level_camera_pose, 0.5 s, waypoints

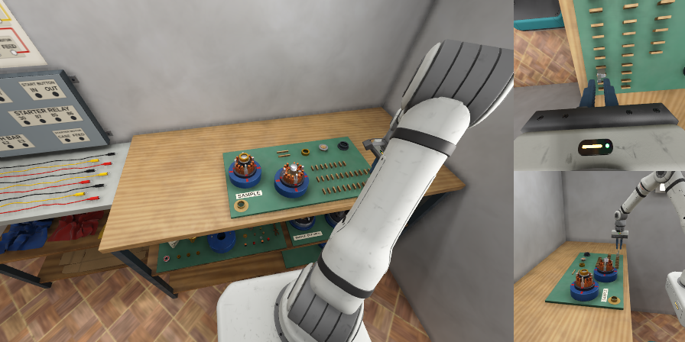R 435 586 517, 0 100 0, -19 0 98, 14. Base. Camera 680, 0 74 67, 100 0 0
R609647379500600500481500598014 B500500500

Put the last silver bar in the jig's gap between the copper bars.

R608650379
